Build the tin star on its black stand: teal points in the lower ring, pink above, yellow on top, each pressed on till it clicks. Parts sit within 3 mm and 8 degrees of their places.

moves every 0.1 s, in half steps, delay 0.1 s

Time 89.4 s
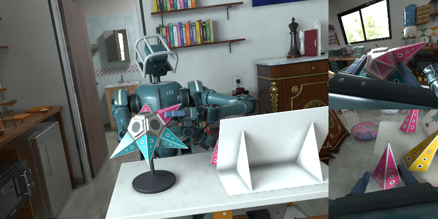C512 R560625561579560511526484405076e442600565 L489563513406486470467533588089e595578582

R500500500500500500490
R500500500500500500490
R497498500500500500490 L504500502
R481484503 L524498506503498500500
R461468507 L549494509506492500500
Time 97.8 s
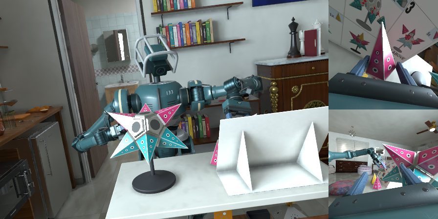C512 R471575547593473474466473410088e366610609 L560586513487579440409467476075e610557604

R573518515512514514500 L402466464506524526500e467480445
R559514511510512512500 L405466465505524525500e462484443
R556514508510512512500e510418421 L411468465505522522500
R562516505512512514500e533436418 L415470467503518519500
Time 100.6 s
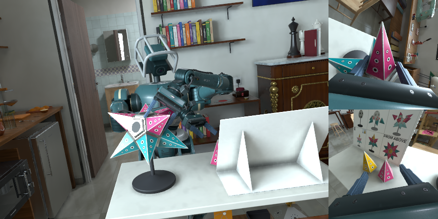C512 R539599545555549432429484431088e438575558 L482564491439568460425434504075e564547567

L486522517504504499500
L486520514
L495510504
L503500495
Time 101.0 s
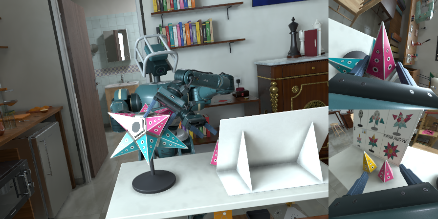C512 R539600545555549432429484431088e438575558 L482564492439568459424435504075e565547567

L505498493
L505496493
hold
hold
R510528487 L505496493497498500514
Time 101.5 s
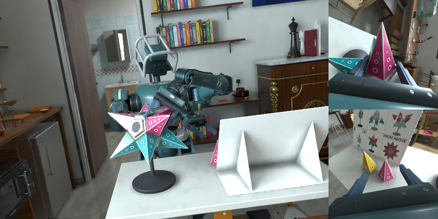C512 R539599545555549432429484431088e438575558 L481564492438569463424435504075e563548566

R519558473
R529578466
R530584464
R526580465
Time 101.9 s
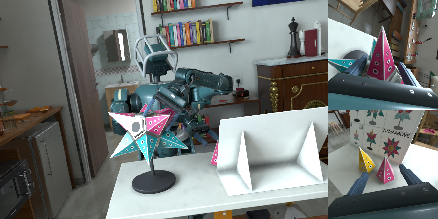C512 R543610540555549432429484431088e440580559 L482564491438569462424435504089e563547566

R521566472
R516544482
R509528489
R505512496
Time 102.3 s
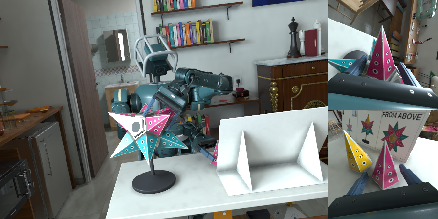C512 R548624534555549432429484431088e444588562 L482564491439569462424435504089e563547566

hold
hold
R502502499
R500506497
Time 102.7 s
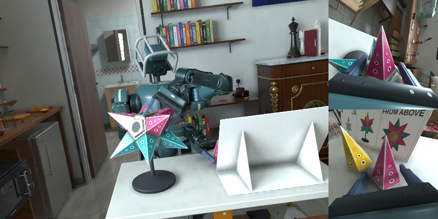C512 R548626533555549432429484431088e445588562 L482564491439569462424435504089e563547566

R502506499
hold
hold
R500504500498500501460
R500504500498500501460
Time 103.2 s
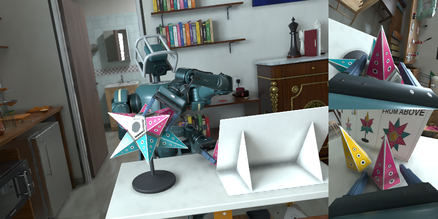C512 R548626533555548432429485431088e445589562 L482564491439569462424435504089e563547566

R499504498500502503460
R497502497501502502460
R497500497500500500490
R497486497500500500490
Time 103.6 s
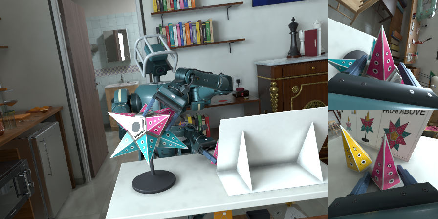C512 R549626533555549432429485431075e445589562 L482564491439569462424435504089e563547566

R497466500504502499490
R494436502509502498500
R485414504510504497500
R475396508513506494500
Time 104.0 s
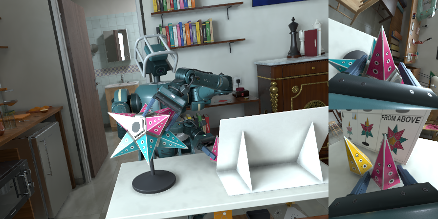C512 R548619533555550433428487431075e444585560 L482564491438569462424435504089e563547566

R465388508516506494500
R457386508518506493500
R450388508519508492500
R444394508522508492500
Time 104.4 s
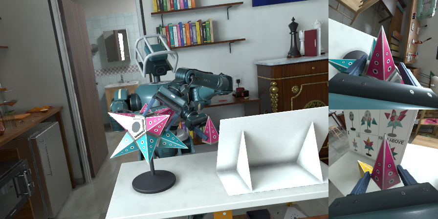C512 R540595535555555437425498434075e437573558 L482564491438569462424435504089e563547566

R439396505524508491500 L504498499
R433398501524508491500 L523490499
R426402499525510492500 L549484503502500499500e529492512
R421406496526510491500e451472504 L581494518504504499500e558500522
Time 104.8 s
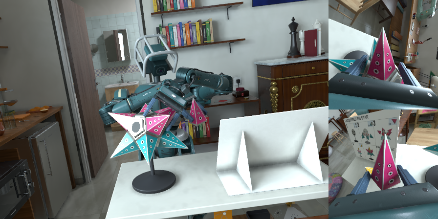C512 R527572537555561443422514439075e427563557 L484563490439569462424435504089e564547567

R419410490529510488500 L602512537507506499500e582514533
R415418483531510487500 L612528550505502496500e598520548
R410422476532512489500 L610534556498498491500e602520563
R403430469532512489500 L608538563491496486500e601520574
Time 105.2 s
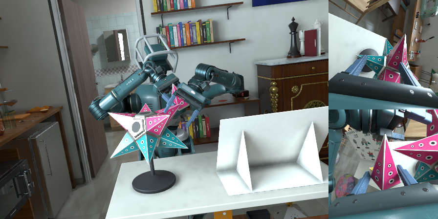C512 R510553536557568453420532450075e416557558 L505565497439571465423436504089e581549574

R404440460532512489500 L605542566486494483500e595518585
R403454446534512487500 L603546567485492479500
R405468436534512487500 L602546569484490474500
R409486425532512489500 L600548570482490473500
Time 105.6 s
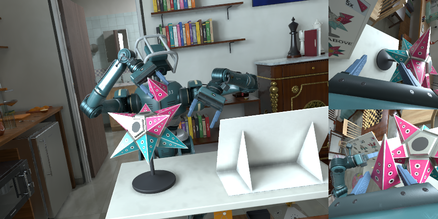C512 R489539528560572465420550467075e406554561 L528573510450574455416446506089e602553591

R418502418528512490500 L599550571484492472500
R429520409524510491500 L600550573484496469500
R439538402516508494500 L597550572484498469500
R453554401509504498500 L592550572487498472500
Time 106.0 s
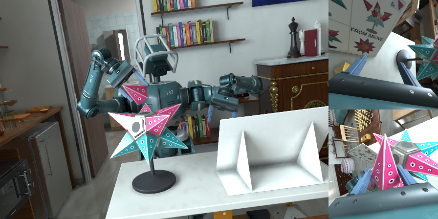C512 R470538510564573476423562486075e403554562 L550584525469575441406466507089e615560613

R466566403 L586548571489500475500
R482576413498502501500 L571542560494500484500
R496578430 L555536547499500493500
R508566462 L537526532
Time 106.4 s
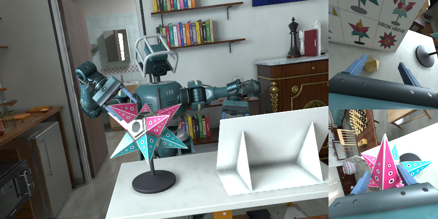C512 R462551490565573479424565490075e409555560 L569594540482573434402483508089e619568638

R514546491 L522516520
R511522501 L511506509
R506508500 L503502503
hold
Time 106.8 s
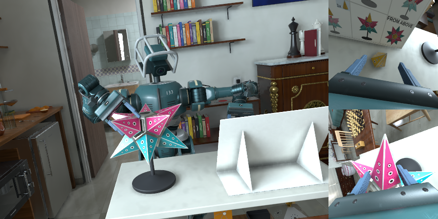C512 R464561485565573478424564490075e410561559 L574598545483574435402484509089e619570646

hold
R505502512499500498500e481508503
R510506521
R510508521
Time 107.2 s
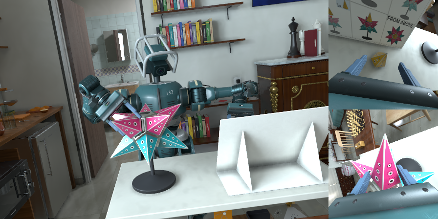C512 R465562486565573477424564489075e409561559 L575598545483574435402484508089e619570646

R510508515
R512508514
R510512515
R511518517500500500500
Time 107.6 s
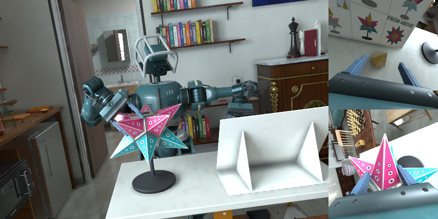C512 R467563490565572477424565489075e406565560 L575598545483574435402484508089e619570646

R514522520
R514524520
R513522515
R505512503
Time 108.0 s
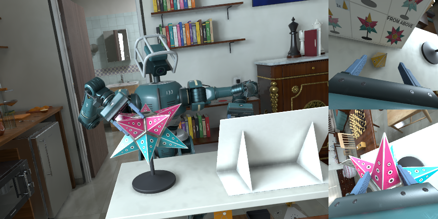C512 R467564491565571473425565489075e403567561 L574598544483574435402484508089e619570646

R499502496
R496498493
hold
hold
